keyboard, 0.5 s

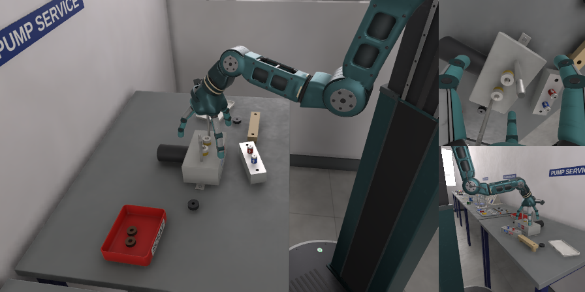R -45 598 804, -2 100 2, 99 2 -16, 148, tips 0 -84 152, 73 42 153, -72 42 153. Base. Camera 687, -2 62 78, 100 3 0

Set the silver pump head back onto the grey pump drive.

> d49 r17 s10 q7 x37 thumb 0 13 0 index -17 -10 0 middle 18 -10 0
